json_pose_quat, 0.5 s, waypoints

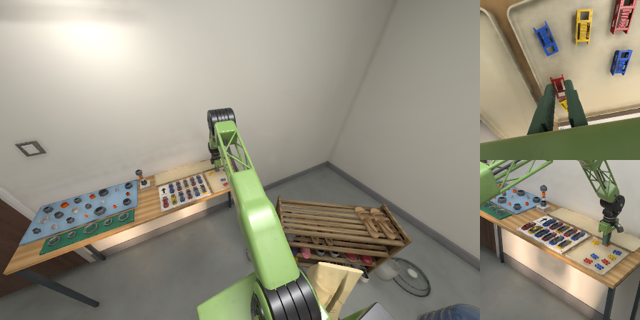R 1021 -137 28, 0 0 -100, -100 1 0, 19. Base. Camera 17 155 931, 71 -36 -61, -45 -89 0
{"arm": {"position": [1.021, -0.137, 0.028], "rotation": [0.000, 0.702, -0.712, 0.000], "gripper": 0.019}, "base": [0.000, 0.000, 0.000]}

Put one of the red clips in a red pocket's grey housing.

{"arm": {"position": [1.012, -0.027, 0.058], "rotation": [-0.001, 0.490, -0.872, 0.002], "gripper": 0.015}}
